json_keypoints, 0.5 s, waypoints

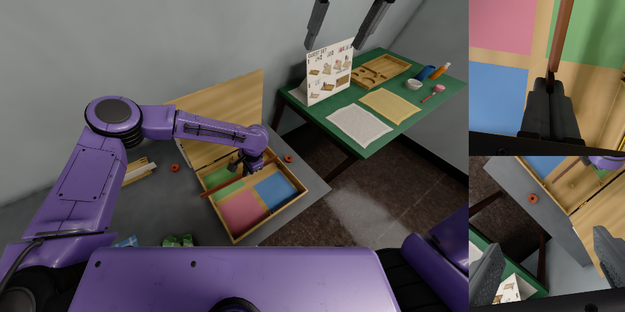R 498 -210 565, 0 0 -100, 0 100 0, 94. L 411 -54 136, -2 4 -100, 87 50 0, 5. Base. Head 0 57. Camera 120 -1 710, 54 0 -84, 0 -100 0
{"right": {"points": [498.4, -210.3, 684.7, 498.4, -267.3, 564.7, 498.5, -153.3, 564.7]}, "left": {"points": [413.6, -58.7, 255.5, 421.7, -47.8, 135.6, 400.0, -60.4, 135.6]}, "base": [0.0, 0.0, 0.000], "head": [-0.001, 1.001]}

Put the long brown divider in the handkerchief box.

{"right": {"points": [498.2, -210.0, 684.7, 498.3, -266.9, 564.7, 498.4, -152.9, 564.7]}, "left": {"points": [419.9, -93.6, 225.9, 426.5, -85.7, 105.9, 409.5, -96.3, 105.9]}, "base": [0.0, 0.0, -0.001], "head": [-0.001, 1.000]}
